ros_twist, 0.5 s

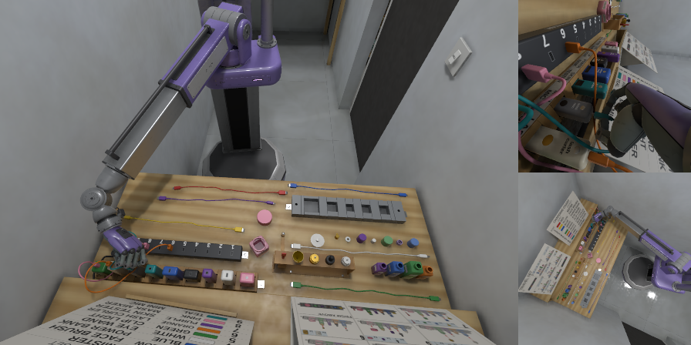R 865 -338 118, 79 -19 -58, 28 96 6, 0, tips 17 38 104, 22 56 103, 7 32 69, -8 29 64, -17 31 56. Base. Camera 1066 44 891, -55 3 -83, 9 100 -2

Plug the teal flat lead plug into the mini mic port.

twist: {linear: {x: -0.009, y: 0.000, z: 0.000}, angular: {x: 0.00, y: -0.27, z: -0.05}}
gripper: {position: 0.000}
thumb: {thumb_x: 0.003, thumb_y: 0.014, thumb_z: -0.010}
index: {index_x: 0.004, index_y: -0.009, index_z: -0.009}
middle: {middle_x: 0.000, middle_y: 0.000, middle_z: 0.002}
ring: {ring_x: 0.000, ring_y: 0.000, ring_z: 0.000}
little: {little_x: 0.000, little_y: 0.000, little_z: 0.000}
cmd_vel: {linear: {x: 0.000, y: 0.000}, angular: {z: 0.000}}
